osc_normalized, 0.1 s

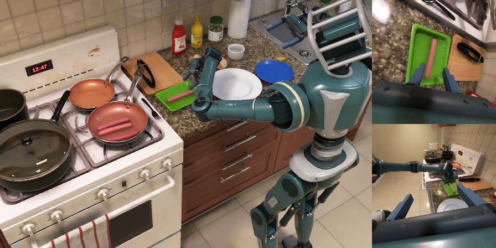R 395 -56 1264, 14 94 -31, 98 -9 16, 110. L 594 264 1013, 39 34 -86, 91 -3 40, 44. Camera -716 1143 2272, 60 -40 -69, -54 -84 2

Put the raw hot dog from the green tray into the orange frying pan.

[0.000, 0.000, 0.000, 0.000, 0.000, 0.000, -1.00, 0.000, 0.000, 0.000, 0.000, 0.000, 0.000, 0.19]
